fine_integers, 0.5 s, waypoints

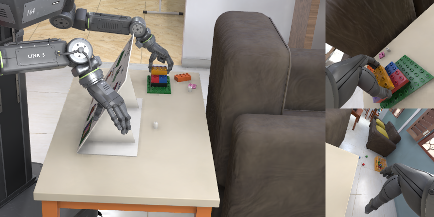R 519 -229 241, 0 0 -100, 100 0 0, 81, tips 13 -10 103, 18 89 104, 3 90 105, -11 90 102, -24 88 86. L 259 530 61, 0 0 -100, -87 -50 0, 58, tips 13 -2 104, 20 -73 105, 5 -73 105, -9 -36 47, -18 -35 43. Base. Camera 1198 -1279 923, -40 80 -45, 88 47 5
51918,-22920,24148,-22190,-22197,-25,8060,1254,-1035,10329,1775,8898,10427,331,8962,10528,-1055,8990,10218,-2366,8784,8576,25880,52963,6097,27192,-15682,-12,5767,1267,-243,10450,1982,-7270,10526,541,-7270,10452,-881,-3609,4680,-1820,-3480,4263,0,0,0

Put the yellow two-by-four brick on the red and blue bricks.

51965,-22829,24156,-22202,-22209,5,8060,1252,-1034,10329,1776,8898,10428,330,8961,10529,-1056,8989,10218,-2367,8784,8577,25803,52891,4902,27110,-15670,-62,4268,1411,-2829,10198,1874,-6033,10472,524,-6090,10320,-900,-3631,4648,-1755,-3397,4325,7,3,0
